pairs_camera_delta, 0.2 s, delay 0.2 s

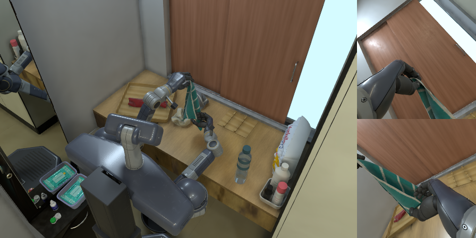R 92 -8 1694, -75 -36 55, 65 -56 52, 34, tips 15 22 124, 21 71 125, 4 71 125, -13 72 122, -28 74 109. L 59 -185 1598, 62 -5 78, -38 86 35, 0, tips 15 -47 121, 22 -57 126, 4 -55 124, -13 -50 122, -27 -53 109. Base. Camera 2235, -1 -70 -72

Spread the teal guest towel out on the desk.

R: position x=-14 y=-6 z=+10 rotation rx=+0.0 ry=+0.1 rz=+0.1 grip=+1 thumb thumb_x=+0 thumb_y=+0 thumb_z=+0 index index_x=+0 index_y=+0 index_z=+0 middle middle_x=+0 middle_y=+0 middle_z=+0 little little_x=+0 little_y=+0 little_z=+0 | L: position x=+0 y=+0 z=+0 thumb thumb_x=+2 thumb_y=-15 thumb_z=-8 index index_x=-2 index_y=+15 index_z=-6 middle middle_x=+1 middle_y=+4 middle_z=-2 ring ring_x=+0 ring_y=+0 ring_z=+0 little little_x=+0 little_y=+0 little_z=+0 | base forward=+0 left=+0 turn_left=+0.0
